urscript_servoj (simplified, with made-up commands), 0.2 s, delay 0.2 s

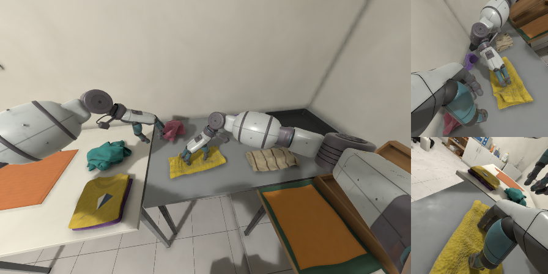R joints 89 40 -77 93 100 -61 -56, 683 -50 824, 0 3 -100, -14 99 3, 70, tips 21 13 153, 30 103 155, 6 103 155. L joints 94 52 -69 101 97 -58 -30, 729 147 976, 4 -8 -100, -33 94 -9, 36, tips 21 -30 153, 30 -86 155, 6 -86 155. Torso joints 451. Base. Head -10 42. Camera 212 -14 1414, 73 -13 -67, -17 -98 0
right: servoj([1.5537, 0.6932, -1.3417, 1.6209, 1.7486, -1.0700, -0.9733])
right: rq_move(105)
right: set_thumb([0.021, 0.013, 0.153])
right: set_index([0.030, 0.103, 0.155])
right: set_middle([0.006, 0.103, 0.155])
left: servoj([1.6444, 0.9128, -1.1956, 1.7612, 1.6936, -1.0159, -0.5180])
left: rq_move(179)
left: set_thumb([0.021, -0.030, 0.153])
left: set_index([0.030, -0.086, 0.155])
left: set_middle([0.006, -0.086, 0.155])
set_torso([0.451])
set_base([0.000, 0.000, 0.0000])
set_head([-0.1747, 0.7345])

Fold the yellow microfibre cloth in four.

right: servoj([1.5493, 0.6896, -1.3411, 1.6116, 1.7553, -1.0727, -0.9795])
right: rq_move(111)
right: set_thumb([0.022, 0.016, 0.154])
right: set_index([0.030, 0.102, 0.155])
right: set_middle([0.006, 0.101, 0.154])
left: servoj([1.6449, 0.9119, -1.1954, 1.7597, 1.6942, -1.0168, -0.5186])
set_head([-0.1757, 0.7346])
